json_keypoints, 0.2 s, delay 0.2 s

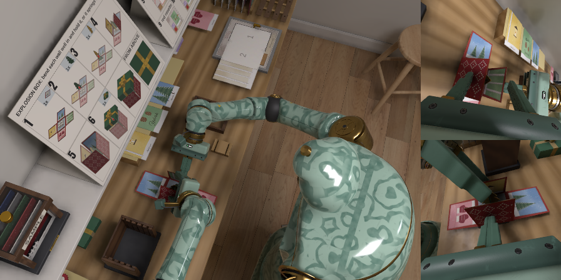R 546 -9 862, -7 72 -69, 100 10 0, 0. L 541 52 901, 58 -42 -70, 8 -82 56, 72. Base. Camera 272 429 2077, 18 -43 -88, -91 -42 2
{"right": {"points": [553.8, -95.2, 945.1, 536.0, -10.0, 861.9, 555.9, -8.1, 862.0]}, "left": {"points": [471.5, 102.5, 985.1, 544.3, 14.0, 926.9, 537.2, 89.9, 875.3]}, "base": [0.0, 0.0, 0.000]}

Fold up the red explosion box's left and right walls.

{"right": {"points": [553.9, -99.2, 920.6, 534.2, -2.0, 852.2, 555.0, 0.0, 852.3]}, "left": {"points": [469.8, 61.2, 981.5, 544.4, -2.1, 901.8, 537.9, 71.1, 875.8]}, "base": [0.0, -0.1, 0.000]}
